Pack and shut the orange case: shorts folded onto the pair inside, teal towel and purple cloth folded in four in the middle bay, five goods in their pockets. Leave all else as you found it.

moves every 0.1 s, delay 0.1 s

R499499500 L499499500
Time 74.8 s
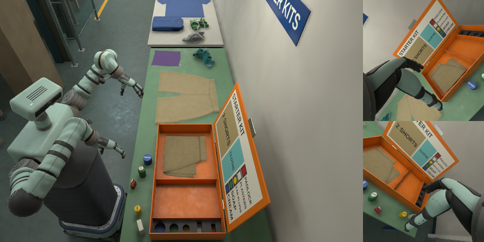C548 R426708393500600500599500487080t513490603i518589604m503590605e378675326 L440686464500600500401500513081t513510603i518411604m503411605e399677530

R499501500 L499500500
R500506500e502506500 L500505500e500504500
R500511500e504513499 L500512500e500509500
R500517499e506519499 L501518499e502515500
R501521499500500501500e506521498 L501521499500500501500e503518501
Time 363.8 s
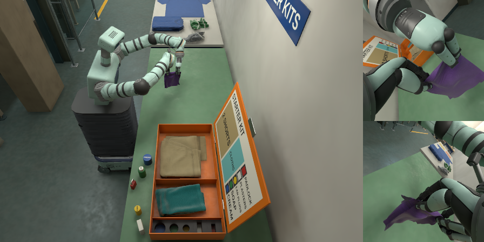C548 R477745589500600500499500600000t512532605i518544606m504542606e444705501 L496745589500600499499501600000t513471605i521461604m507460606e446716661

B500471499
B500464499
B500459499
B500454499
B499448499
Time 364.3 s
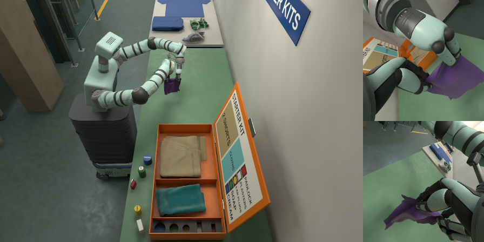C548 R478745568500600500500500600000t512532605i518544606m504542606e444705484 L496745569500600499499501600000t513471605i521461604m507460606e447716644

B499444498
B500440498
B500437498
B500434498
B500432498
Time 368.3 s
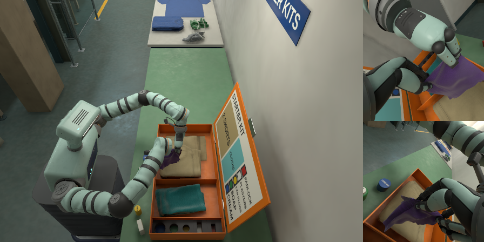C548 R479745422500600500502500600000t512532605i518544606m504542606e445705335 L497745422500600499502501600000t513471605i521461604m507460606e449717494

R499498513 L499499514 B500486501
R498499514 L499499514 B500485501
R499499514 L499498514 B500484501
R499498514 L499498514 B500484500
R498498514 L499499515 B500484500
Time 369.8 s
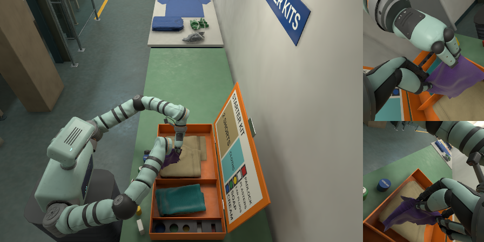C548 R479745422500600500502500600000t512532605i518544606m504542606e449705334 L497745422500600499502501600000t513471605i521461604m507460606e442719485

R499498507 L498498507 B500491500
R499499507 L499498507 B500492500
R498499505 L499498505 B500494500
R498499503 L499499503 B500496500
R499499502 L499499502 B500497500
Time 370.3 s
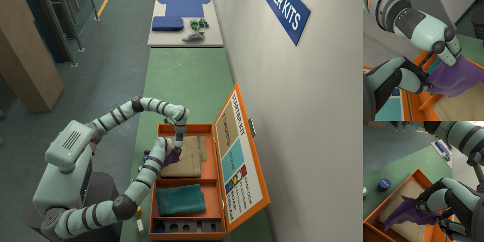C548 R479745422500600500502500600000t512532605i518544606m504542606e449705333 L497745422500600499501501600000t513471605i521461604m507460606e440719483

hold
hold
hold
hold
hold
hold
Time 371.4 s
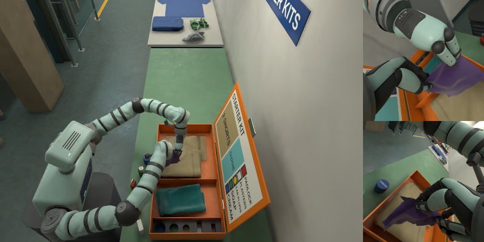C548 R479747422500600507501493600000t512532605i518544606m504542606e451710329 L498747422500600505501495600000t513471605i521461604m507460606e441719481

R499508498508500499500 L499508498507500499500
R499509497509500499500 L500509498508500500500
R501510496510499500500 L501510497508500500500
R501511496510499500500 L501511497508500500500
R501512496510500500500 L501511497509499500500
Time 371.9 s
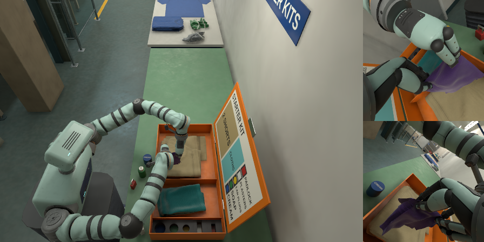C548 R480753422500597525500475597000t512532605i518544606m504542606e454719321 L499754422500598521501479598000t513471605i521461604m507460606e443718477

R501512496510500500500 L501511497509499499500
R500513496510499500500 L501512496509500500500
R500514496510499500500 L501513496508500500500
R501515495509500500500 L501515496507499499500
R502516493508500500500 L501516493506500500500
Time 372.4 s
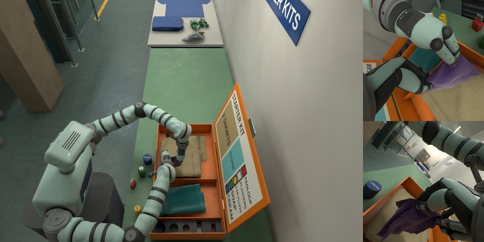C548 R481761420500590543499457590000t512532605i518544606m504542606e455733314 L500761421500593537499463593000t513471605i521461604m507460606e446719472

R502516491507500500500 L502516491505500500500
R502516489506500500500 L502516489504500499500
R501516487505500500500 L501515487504500500500
R500513486504500500500 L500512486
R499510485e495514489 L500509485
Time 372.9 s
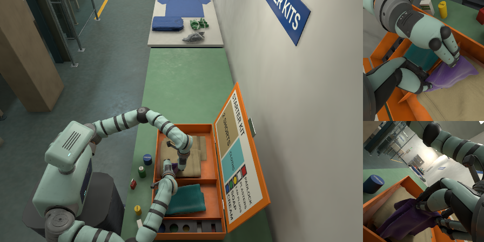C548 R483771415500585553500447585000t512532605i518544606m504542606e453748308 L502771415499589545499455589000t513471604i521461604m507460606e449722465

R499508484e495509489 L499508484
R499508483e494509488 L499507483
R498507482e494509488 L499506482
R499506481e494509488 L499506481499500499500
R499505482e493509488 L499505482
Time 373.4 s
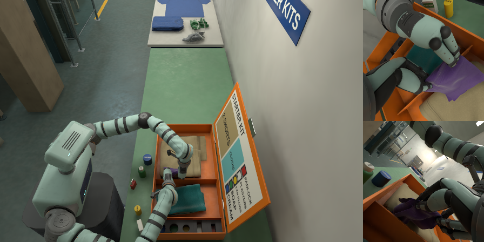C548 R483776405500584554500446584000t512532605i518544606m504542606e450754300 L502776406499589545499455589000t513471605i521461604m507460606e452725458

R499505483e493507489 L498505483
R499505483e494505490 L498505484499500500500
R498506484498499500500 L499505484498500500500
R498505486 L499505484498501500500
R499504486498500500500 L499505486498500500500
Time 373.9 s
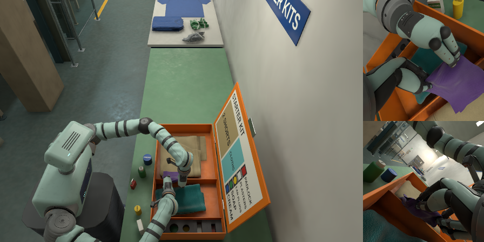C548 R483780396499585553499447585000t512532605i518544606m504542606e446756293 L502780396500590543499457590000t513471605i521461604m507460606e453728451

R499504486498500500500 L498504487498500500500
R499504487498500500500 L498503487
R498504488498500500500 L499503488499500499500
R498503488498500500500 L499503489498500499500
R499502489498500500500 L498503490
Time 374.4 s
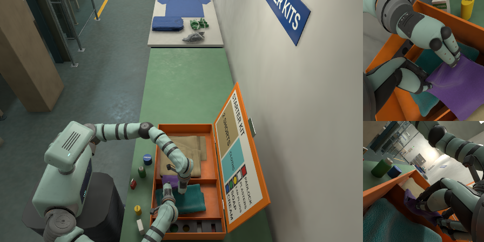C548 R483783388500586550499450586000t512532605i518544606m504542606e443757288 L502783388500592540499460592000t513471605i521461604m507460606e454730445

R499502491498500500500 L498502490499500500500
R499501495 L499501495
L499499499
hold
hold
hold
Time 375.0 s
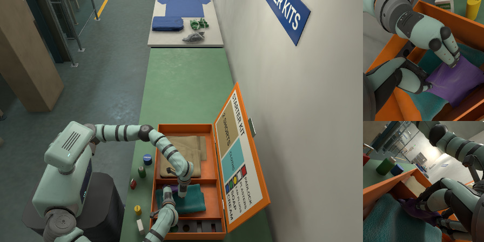C548 R484784385500587549499451587000t512532605i518544606m504542606e442757286 L502784385500592539499461592000t513471604i521461604m507460606e454732442

hold
L498498501
L498498502
R498498501
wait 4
R499500498499500500500 L498500498
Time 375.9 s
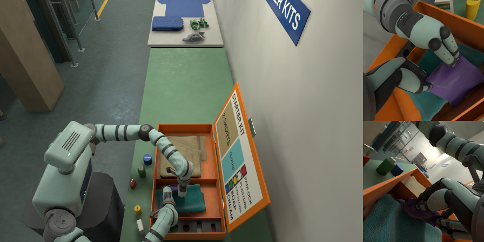C548 R483784385500587549499451587000t512532605i518544606m504542606e442757285 L502784385500592539499461592000t513471605i521461604m507460606e454732442

R499502495498500500500 L498502495499500500500
R499503493498500500500 L499504493
R499504492497500500500 L499504492498500500500
R499504491497500500500 L498504491
R498504491497500500500 L498505491498500500500e500503489
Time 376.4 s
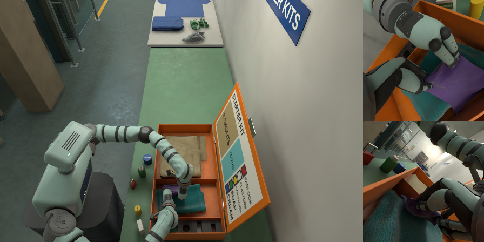C548 R484786381499589546499454589000t512532605i518544606m504542606e441756284 L502786382500593538499462593000t513471604i521461604m507460606e454733440

R498505491497500500500 L499505491
R499506491496500500500 L499505491498500500500
R499506490496500500500 L499505491
R499505491496500500500e499495497 L498505491498500499500
R499505491496500500500 L498505491497500499500
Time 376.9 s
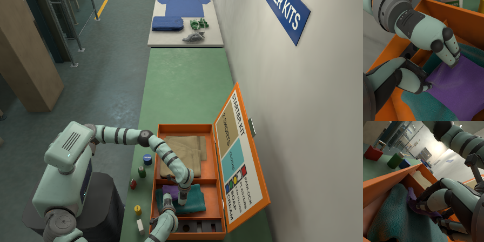C548 R484790376499591541499459591000t512532605i518544606m504542606e440756281 L502789376499594535499465594000t513471604i521462604m507460606e454735435

R499504492495500499500 L499505492496500500500
R499505492495500500500 L499505493497500500500
R499504493496500500500 L498505493497500500500
R499504494496500500500 L498504494497500500500
R498503495496500500500 L498503495
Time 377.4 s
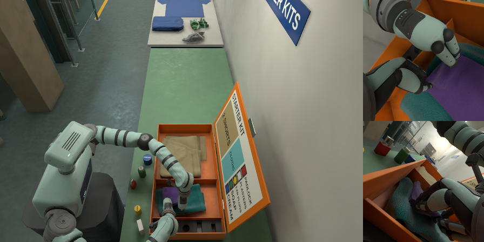C548 R484793371500594533499467594000t512532605i518544606m504542606e439753280 L502793371500595530499470595000t513471604i521462604m507460606e454739432

R498501497 L498501498499500500500
hold
L499498501
hold
hold
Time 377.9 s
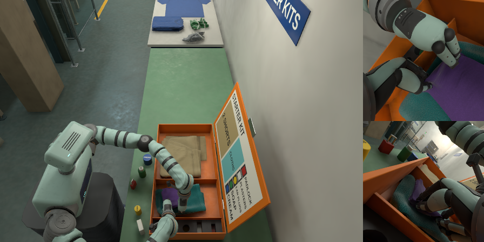C548 R484795369500596529499471596000t512532605i518544606m504542606e439752279 L502795369499596528499472596000t513471604i521462604m507460606e454740431

hold
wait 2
R499498501498500500500t502519492m500494496 L498497502498500499500t501483494i495507497m497507496
R499497501497500500500t502509496i499497498m499501498 L498496502496500499500t501491497i496499500m497498498
R499496501496500500500t501494499i499510500m499514500 L499496502495500500500t500505500i498487502m498486500
R499496501496500500500t501485500i499517500m499517500 L499496502495500500500t501512500i500483500m500482500
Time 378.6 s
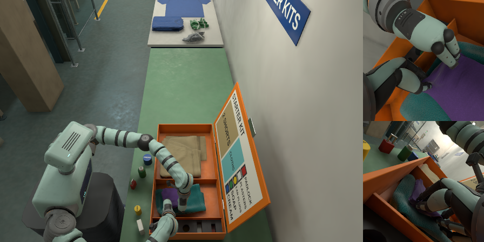C548 R484795369500596528499472596000t512532605i518544606m504542606e439751279 L502795369500597526499474597000t512470604i519460605m504460606e454740433

R499497501496500499500t501483500i500517500m500516500 L498496502495500500500t501514500i500478500m500484499
R499497501496500499500t500488500i500511500m500510500 L498497502495500500500i500483499m500488499
R499496502496500500500 L499497502495500500500t500505500i500491499m500493500
R498496501496500500500m500502500 L499496502496500500500t500501500
R499497501497500500500 L498497502497500500500
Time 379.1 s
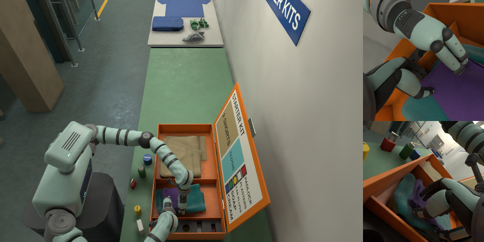C548 R484794369500598520499480598031t513517605i518562605m503561606e441747281 L502793369500599516499484599032t513483604i518438606m503440605e454741438

Ri500499500
hold
hold
hold
R498486501498500500500 L499487502496500500500
R498474501495500500500 L499475504492500500500
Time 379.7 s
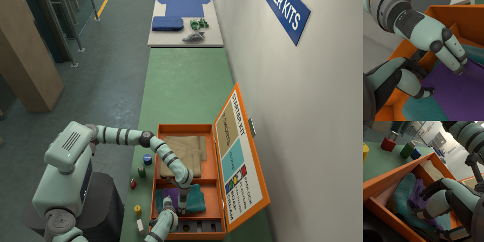C548 R484793369500598517499483598032t513516604i518561605m503562605e441746281 L502793369500599513499487599032t513483604i518438605m503438605e454742439

R498469502494502500500 L498469506491499499500
R497468502494504500500e503474504 L498467509492498500500
R496469500496507501500e500474501 L498467513494496500500
R496471497498510501500 L497468517496494500500e498484523
R495475496499511500500 L496470522498493500500
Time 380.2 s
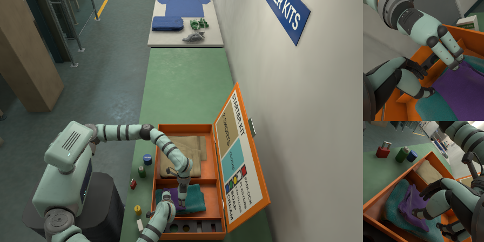C548 R483780369501600509503491600032t513516604i518561605m503562605e442733282 L502779372500600500497500600032t513483604i518438605m503438605e454737450

R495478495498510500500 L496472526498493500500
R495482495498509500500 L497476527498493500500
R495487496499508500500 L497481525498495500500
R496493498 L497489515499497500500
R498497499500501500500
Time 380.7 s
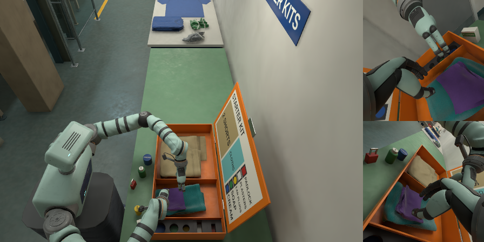C548 R481768365502600505524494597032t513516604i518561605m503562605e438724278 L501764385502600495483505598032t513483604i518438605m503438605e451729465

hold
hold
hold
hold
Le502508496
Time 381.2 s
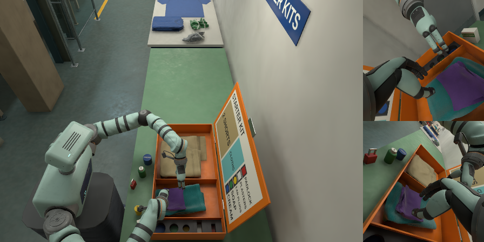C548 R481767365502600505525494597032t513516604i518561605m503562605e438723278 L501764386501600495482505598032t513483604i518438605m503438605e450729466

Le503521495
Le504531492
Le504535489
Le503534486
L499499501e502533483
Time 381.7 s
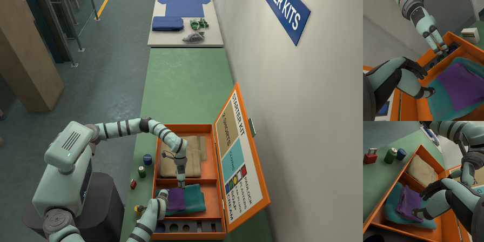C548 R481767365501600505525494597032t513516604i518561605m503562605e438723278 L501764386501600495482505598032t513483604i518438605m503438605e451740464

Le500531480
R498498500500502500500t500497500i500504500m500504500 L498498504e499526482
R497496499500505500500t500491500i500510500m500509500 L496494513499498500500e498514498
R496494498500508500500t500487500i500514500m500514500 L495490521499496500500e496505514
R494493499499510500500m500511500 L494487527498496499500
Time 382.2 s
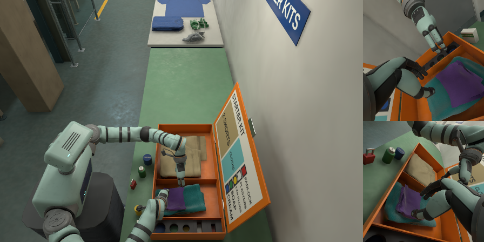C548 R480767364502600505530494595042t513512605i518567606m503567606e437722277 L500762390501600494480506598032t513483604i518438605m503438605e451755458

R494493498499511501500 L493487529498496499500
R494493497500512501500 L493487531498495500500
R494493497500513500500 L493487532498495500500
R494493497499513500500 L492487534498495499500
R493493497499513500500 L491488536498495500500
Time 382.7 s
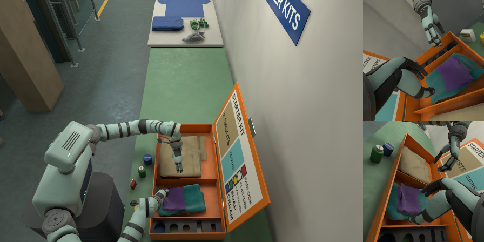C548 R478763363502600504551495586059t513503604i518575605m503576606e433717275 L497756407504599490471510595032t513483604i518438605m503438605e446754473

R493493497500514500500 L491488538497495500500
R493494496500515500500 L491489539497494499500
R493496496499516500500 L490491540498494499500e481502526
R493496497499516501500 L489492541498494500500e479503524
R493497497499515501500 L489493542498494500500
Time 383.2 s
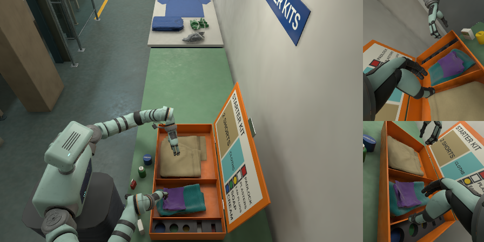C548 R474761361503600503573496568060t513503604i518576605m503576606e430712274 L492751428507599486461516591032t513483604i518438605m503438605e436754489

R493498497500515501500 L489495543498494500500
R493499497500515501500 L489496542498494499500
R493499496499515501500 L489495542498494499500
R493498496499515501500 L488496541499494499500e476501518
R493498497500515500500e502490508 L488497541499494499500e477502515
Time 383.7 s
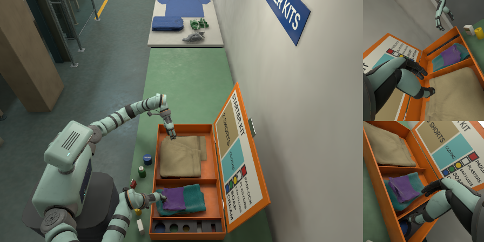C548 R471761359502600501589498546060t513503604i518576605m503576606e429707276 L486748450510598482452520585032t513483604i518438605m503438605e421754503

R493499497500514500500 L488497540499495500500e477500514
R494498497499513501500 L488496538499495500500e478499512
R494499497499513501500 L488497536499495499500
R494499498500512501500 L489498535499495499500
R494499498500511501500 L489499533500495500500
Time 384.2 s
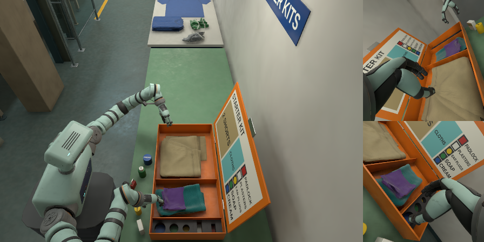C548 R468761358501600500598499519060t513503604i518576605m503576605e430702280 L480747474515597481443524578032t513483604i518438605m503438605e407755511

R495498497499511501500 L489498531500496500500
R496498497499510500500 L490498528499496500500
R496499498500508500500 L492498523500497499500
L495498512
L498498502
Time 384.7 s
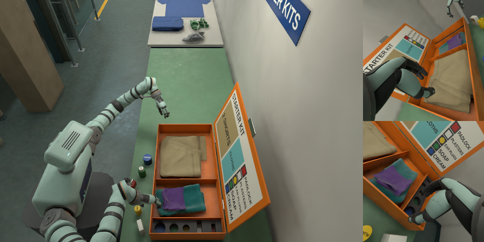C548 R466761357500600500600500502060t513503604i518576605m503576605e431698284 L475747489517597480438526574032t513483604i518438605m503438605e397754515

L499498498500500501500
hold
hold
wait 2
R499499498 L499499498
hold
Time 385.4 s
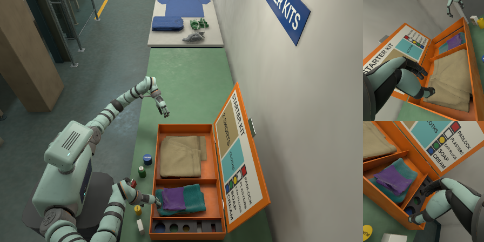C548 R466761357500600500600500501060t513503604i518576605m503576606e431698284 L475747489516597480438526574032t513483604i518438605m503438605e397754515

R498499498 L499498498
hold
hold
hold
B494501500
B480504499
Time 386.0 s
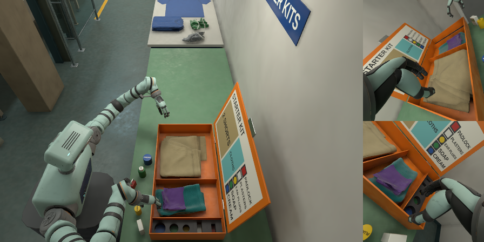C548 R466761356500600500600500501060t513503604i518576605m503576606e431698284 L475747489516597480438526574032t513483604i518438605m503438605e397754515

B466508499
B458510499
B458510499
R500499500 B466508499
B481505499
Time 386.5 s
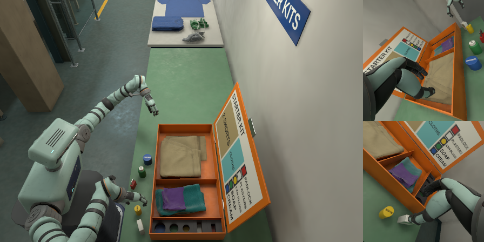C548 R446760360500600500600500501060t513503604i518576605m503576606e412697287 L456746493517597480438526574032t513483604i518438605m503438605e379754519

hold
hold
hold
hold
hold
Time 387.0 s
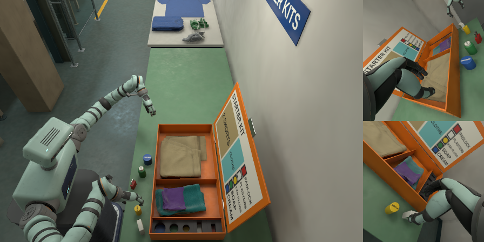C548 R445762360499600500600501501060t513503604i518576605m503576606e408698288 L455748493515597480438525574032t513483604i518438605m503438605e376754519

hold
hold
hold
hold
R499500498500499500500t500501500
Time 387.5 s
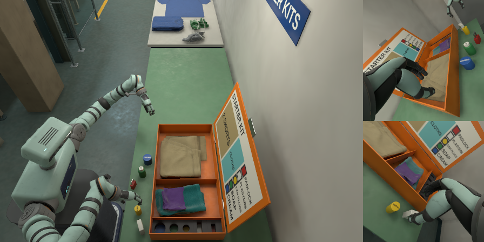C548 R443761361500600500600500501060t513503604i518576605m503576606e408698289 L453747494516597480438525574032t513483604i518438605m503438605e375754520

R500506492500495499500t500507500i500495500m500494500
R504514486500491499500t500511500i500489500m500489500
R507521481501488499500t500504500i500498500m500499500
R508524478501487498500i500499500m500499500
R508524478500486498500t500503500i500497500m500496500
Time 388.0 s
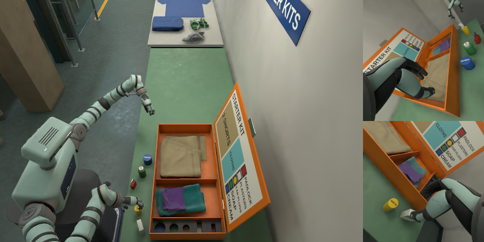C548 R446767356501600500599499513045t513511605i518568606m503568606e406705281 L453747494516597480438526574032t513483604i518438605m503438605e375754520

R508523479500486499500i500496500m500496500
R507521481500488499500t500510499i500492499m500495499
R506518484500490498500t500502500i500498500
R503510490501494499500t500504500i500497500m500497500
Rt500498500i500501500m500499500
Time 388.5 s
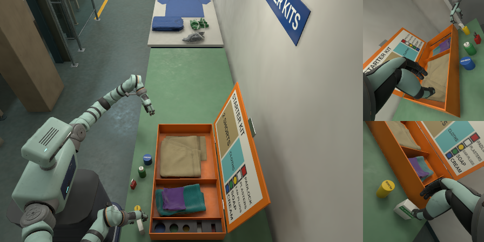C548 R450780345503600501593497537036t513516604i518564605m503566605e398716270 L453747493516597480438526574032t513483604i518438605m503438605e375754520

hold
hold
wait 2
R499499500
hold
hold
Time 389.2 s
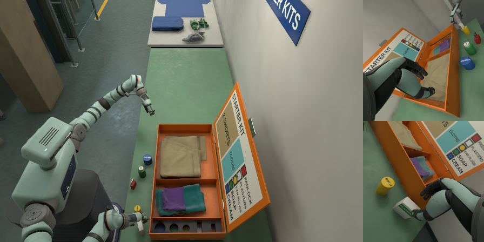C548 R451781344503600502592496538037t513514604i518565605m503564605e398717269 L453747493516597480438525574032t513483604i518438605m503438605e375754520

R500506500
R501513500499499501500
R501516499
R501516499500500501500
R500515500
